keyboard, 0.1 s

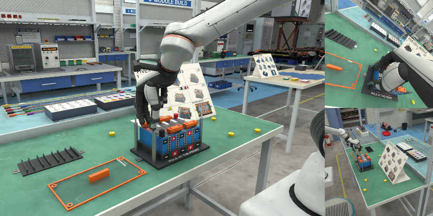R -41 277 741, -1 100 1, -48 -2 88, 34, tips 21 39 176, 34 94 178, 9 96 178, -14 57 94, -30 56 83. Base. Camera 438, 0 30 95, 100 -1 0

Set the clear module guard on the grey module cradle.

> a18 f7 s11 q2 x1 little 0 0 1
